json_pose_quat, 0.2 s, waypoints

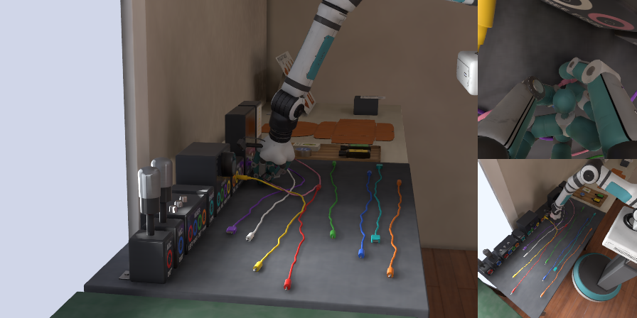R 664 -15 11, 25 -31 -92, -56 -82 12, 18, tips 0 14 125, 18 -7 148, 10 16 148, 15 -11 103, 22 8 80. Base. Camera 359 1984 519, 19 -96 -21, -98 -19 0
{"arm": {"position": [0.664, -0.015, 0.011], "rotation": [0.115, 0.940, -0.276, 0.167], "gripper": 0.018, "thumb": [0.000, 0.014, 0.125], "index": [0.018, -0.007, 0.148], "middle": [0.010, 0.016, 0.148], "ring": [0.015, -0.011, 0.103], "little": [0.022, 0.008, 0.080]}, "base": [0.000, 0.000, 0.000]}

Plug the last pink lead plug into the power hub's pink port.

{"arm": {"position": [0.664, -0.014, 0.011], "gripper": 0.023, "thumb": [0.000, 0.028, 0.100], "index": [0.009, -0.003, 0.147], "middle": [0.005, 0.007, 0.147], "ring": [0.012, -0.017, 0.094], "little": [0.019, 0.006, 0.093]}}
